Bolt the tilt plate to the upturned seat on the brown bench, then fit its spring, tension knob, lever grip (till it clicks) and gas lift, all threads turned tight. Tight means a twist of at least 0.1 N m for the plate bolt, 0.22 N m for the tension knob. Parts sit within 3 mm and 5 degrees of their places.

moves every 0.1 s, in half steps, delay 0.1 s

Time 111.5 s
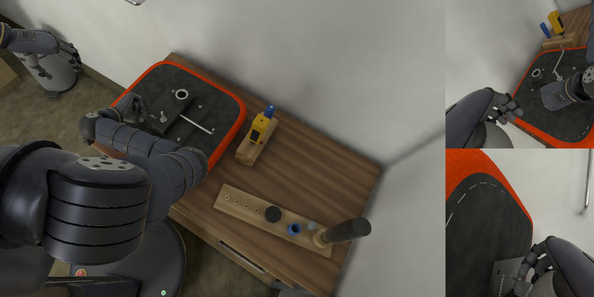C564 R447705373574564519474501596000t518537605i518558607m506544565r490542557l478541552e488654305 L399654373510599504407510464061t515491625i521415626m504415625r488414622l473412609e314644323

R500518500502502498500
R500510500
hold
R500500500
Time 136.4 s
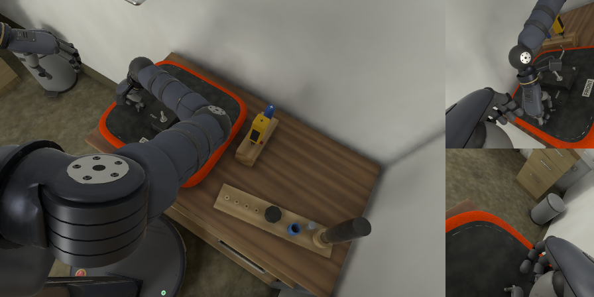C564 R435708383515599494409516538011t517528606i517566608m506544574r490540566l478539559e500635322 L399654373510599504407510464061t515491625i521415626m504415625r488414622l473412609e314644323

R502498502500464506500
R504500502500464506500
R504502502500464508500
R502504502499466510500
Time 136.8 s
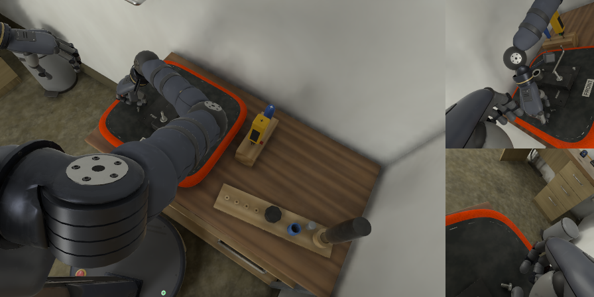C564 R435708384512599497402513515011t517528606i517565608m506544574r490540566l478539559e498634324 L399654373510599504407510464061t515491625i521415626m504415625r488414622l473412609e314644323

R504506500499466512500
R502508500499466514500
R502508500499468516500
R502508500501472516500
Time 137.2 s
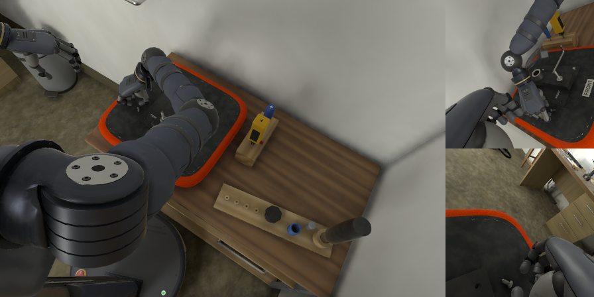C564 R435709384502600499401502486011t517528606i517565608m506544574r490540566l478539559e491635326 L399654373510599504407510464061t515491625i521415626m504415625r488414622l473412609e314644323

R502506500501476512500
R502504500500482508500
hold
R500500500
